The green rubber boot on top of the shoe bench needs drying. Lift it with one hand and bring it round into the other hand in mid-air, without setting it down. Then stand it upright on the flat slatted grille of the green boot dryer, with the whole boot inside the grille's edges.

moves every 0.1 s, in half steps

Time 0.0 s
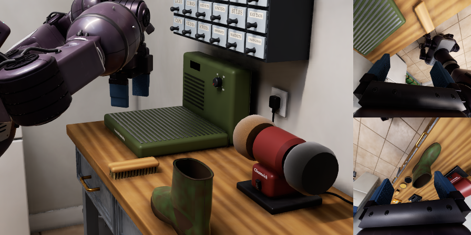C517 R478578530499600500535500594094e447552451 L459576634500600500465500406094e403560692

hold
R505504498502502501500
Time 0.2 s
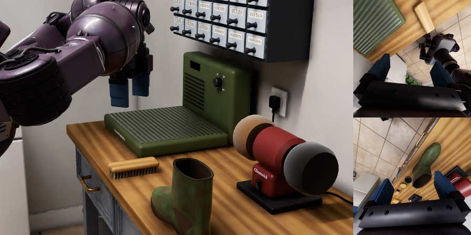C517 R478578530499600500535500594094e447552451 L459576634500600500465500406094e403560692

R513508494503508503500e496496494
R525518486506516507500e493492489
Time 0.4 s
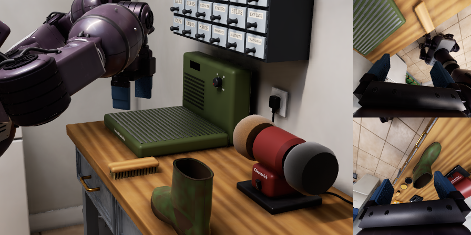C517 R480579529498600502539499592094e447552451 L459575634500600500465500406094e403560692

R540526479511524511500e496506483
R550536474514530514500e500528483
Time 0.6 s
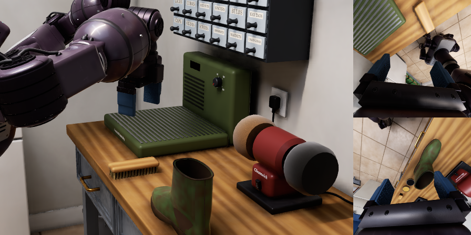C517 R484582527493600507548497588094e447552449 L459576634500600500465500406094e403560692

R555538472516532514500
R553536473516532514500
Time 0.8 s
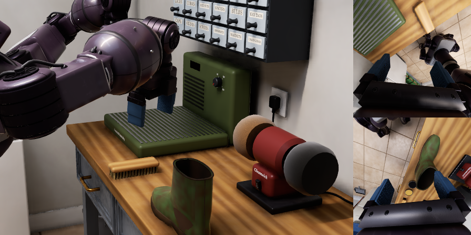C517 R491587523489598514558495581094e447556447 L459576634500600500465500406094e403560692

R553536473516532514500
R555538473514532514500
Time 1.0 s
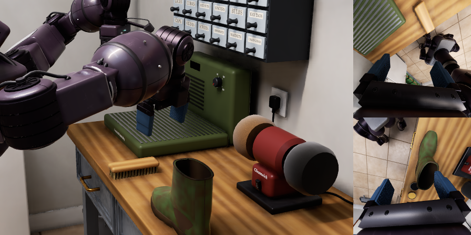C517 R496591521485597521568494573094e447561446 L459575634500600500465500406094e403560692

R555538472514532514500
R555536473516532514500
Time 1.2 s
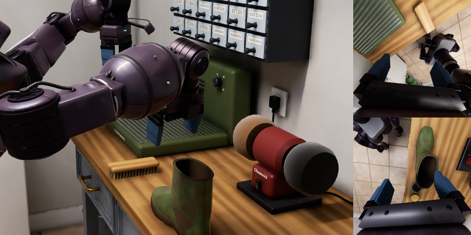C517 R501594518483595526575495566094e448565446 L459576634500600500465500406094e403560692

R555536473516532514500
R555536473514532514500
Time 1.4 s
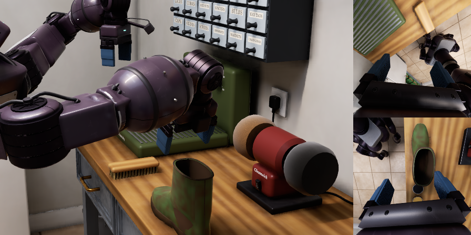C517 R508599515481592536584496554094e448569446 L459575634500600500465500406094e403560692

R555536473514532514500
R546530479513528511500
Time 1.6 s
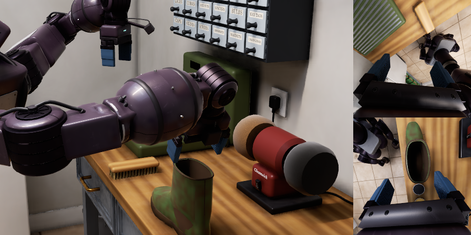C517 R514602512481588543590499543094e449572448 L459576634500600500465500406094e403560692

R533522485510520508500
R518512492505510504500
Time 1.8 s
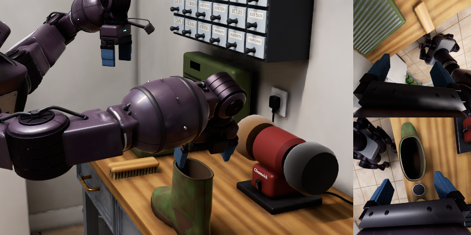C517 R517604511481587546593500538094e450574449 L459575634500600500465500406094e403560692

R508504496
hold
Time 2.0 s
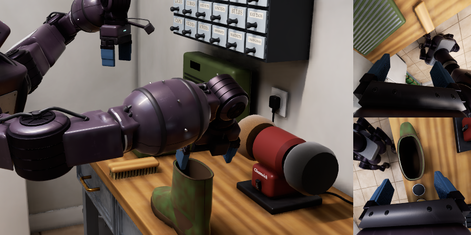C517 R518605511481586547593500537094e450575449 L459575634500600500465500406094e403560692

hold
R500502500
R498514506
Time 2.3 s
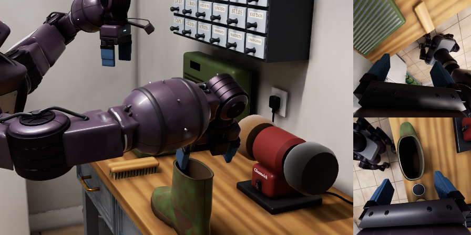C517 R518605511482587547593500537094e450575449 L459576634500600500465500406094e403560692

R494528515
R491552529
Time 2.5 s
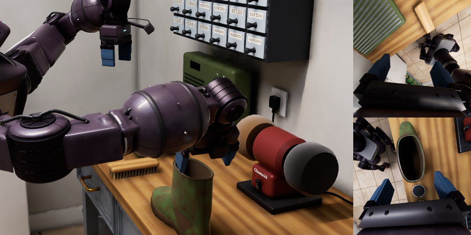C517 R517608512482587547593500537094e450576449 L459576634500600500465500406094e403560692

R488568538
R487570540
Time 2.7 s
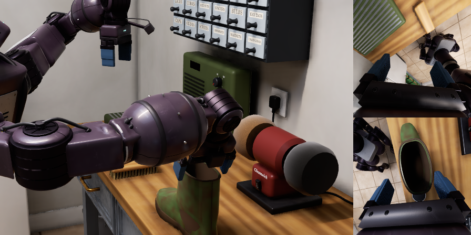C517 R516614516483587547593499537094e450580450 L459575634500600500465500406094e403560692

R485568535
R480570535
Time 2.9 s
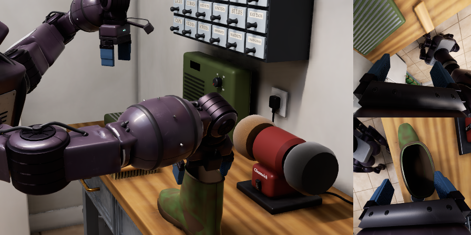C517 R516616517487587547594495535094e449581449 L458575633500600500465500406094e403560692

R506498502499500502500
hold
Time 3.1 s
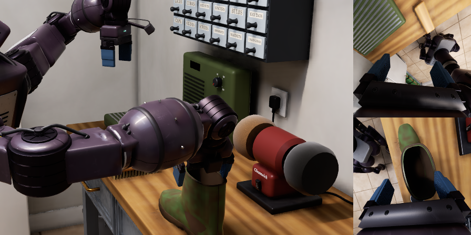C517 R517616517488587547594494534094e449581448 L459576634500600500465500406094e403560692

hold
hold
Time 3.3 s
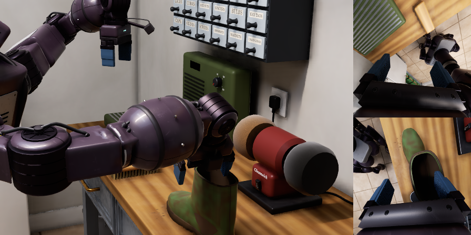C517 R517616517488587547594495534094e449581449 L459575634500600500465500406094e403560692

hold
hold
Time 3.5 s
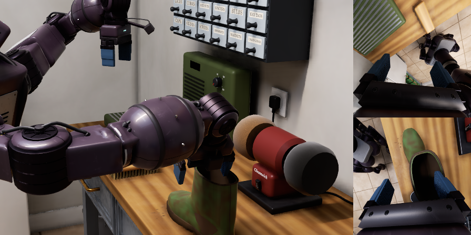C517 R517616517487587547594495535094e450581449 L459576634500600500465500406094e403560692

hold
R499502497499498502460
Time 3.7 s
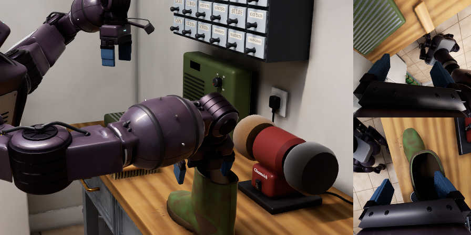C517 R517615517487587547594496535094e450581449 L459575634500600500465500406094e403560692

R501508496501496503460
R502516494500494504460
